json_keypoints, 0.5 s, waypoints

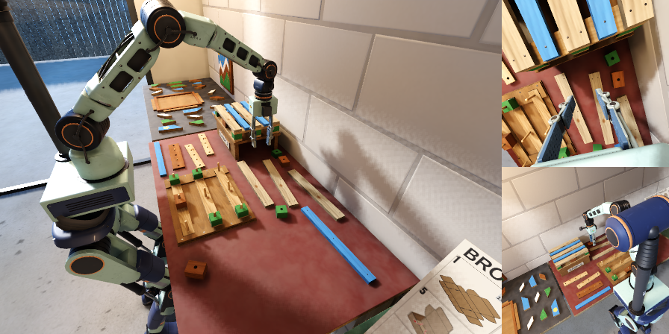R 597 27 137, -2 1 -100, 100 -9 -2, 50. Base. Camera 222 -754 630, 31 75 -59, 92 -39 -1
{"arm": {"points": [598.8, 25.5, 257.0, 562.2, 30.2, 137.6, 631.7, 23.7, 136.4]}, "base": [0.0, 0.0, 0.000]}

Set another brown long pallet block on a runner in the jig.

{"arm": {"points": [698.2, 13.7, 216.9, 663.1, 18.4, 97.1, 732.6, 11.7, 96.8]}}
